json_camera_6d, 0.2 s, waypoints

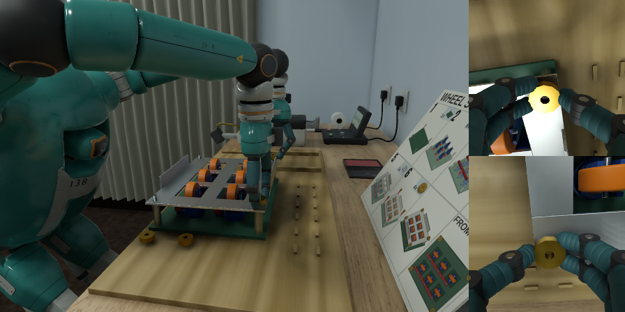R 43 77 562, 4 95 30, 22 -30 93, 18, tips 0 -17 144, 12 17 145, -12 18 146. L 107 -7 826, 3 96 26, 91 8 -40, 18, tips 0 18 144, 12 -16 145, -12 -19 146. Base. Camera 1083, -4 -96 -29
{"right": {"position": [0.043, 0.077, 0.562], "rotation": [-0.974, -0.030, 0.227, 0.225, -0.305, 0.925], "gripper": 0.018, "thumb": [0.000, -0.017, 0.144], "index": [0.012, 0.017, 0.145], "middle": [-0.012, 0.018, 0.146]}, "left": {"position": [0.107, -0.007, 0.826], "rotation": [0.410, -0.252, 0.877, 0.912, 0.084, -0.402], "gripper": 0.018, "thumb": [0.000, 0.018, 0.144], "index": [0.012, -0.016, 0.145], "middle": [-0.012, -0.019, 0.146]}, "base": [0.000, 0.000, 0.000]}

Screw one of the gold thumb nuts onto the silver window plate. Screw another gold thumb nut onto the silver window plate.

{"right": {"position": [0.042, 0.078, 0.561], "rotation": [-0.730, -0.170, 0.662, 0.682, -0.246, 0.689], "gripper": 0.003, "thumb": [0.000, 0.006, 0.133], "index": [0.012, -0.003, 0.138], "middle": [-0.012, -0.004, 0.137]}, "left": {"position": [0.107, -0.005, 0.825], "rotation": [0.805, -0.183, 0.565, 0.593, 0.216, -0.775], "gripper": 0.003, "thumb": [0.000, -0.004, 0.134], "index": [0.012, -0.001, 0.140], "middle": [-0.012, 0.003, 0.137]}, "base": [0.000, 0.000, 0.000]}
